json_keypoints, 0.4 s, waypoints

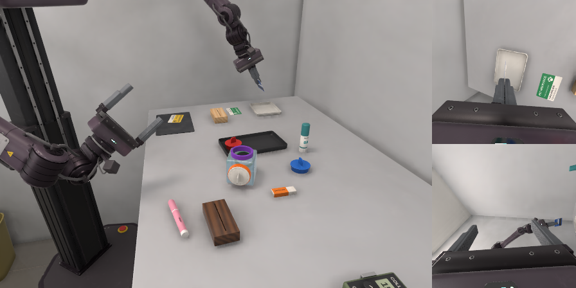R 375 -11 226, 45 72 53, 20 50 -84, 110. L 450 613 142, 36 26 -90, -70 -56 -44, 0. Base. Camera 828 -495 446, -42 78 -46, 89 45 -4
{"right": {"points": [321.4, -96.9, 162.0, 362.0, -43.4, 280.8, 388.3, 21.6, 171.3]}, "left": {"points": [407.6, 582.4, 250.3, 443.4, 607.4, 138.1, 457.5, 618.6, 146.9]}, "base": [0.0, 0.0, 0.000]}

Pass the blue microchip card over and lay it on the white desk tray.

{"right": {"points": [321.7, -97.0, 161.8, 362.4, -43.6, 280.6, 388.7, 21.6, 171.2]}, "left": {"points": [399.3, 616.4, 231.1, 445.8, 649.7, 125.1, 459.7, 659.7, 136.3]}}
